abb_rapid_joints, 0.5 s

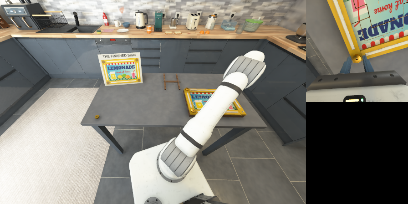R joints 63 49 61 0 70 149, 371 -612 62, 0 0 -100, 54 84 0, 34. Torso joints 448. Base. Head -18 50. Camera -3 126 595, 61 -20 -77, -31 -95 0
MoveAbsJ [63.1,48.6,61.1,0.1,70.2,149.3], vmax, fine, tool0;
g_MoveTo 34.3;
Set_torso [447.9];
Set_base [0.0,0.0,0.0];
Set_head [-17.8,50.1];

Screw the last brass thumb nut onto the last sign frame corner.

MoveAbsJ [59.1,37.0,79.2,-0.1,63.8,144.6], vmax, fine, tool0;
g_MoveTo 43.3;
